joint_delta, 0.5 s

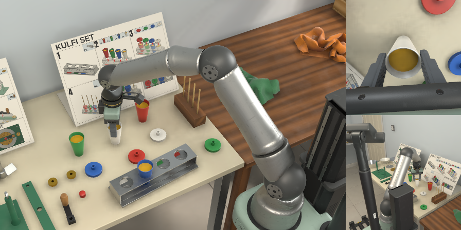R joints 69 37 14 87 -10 57 -21, 338 -496 77, 0 0 -100, 50 87 0, 48. Torso joints 457. Base. Camera 759 550 1299, -37 -59 -72, -87 49 4

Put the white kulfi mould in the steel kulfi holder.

R431377501621527495624490 B500500500
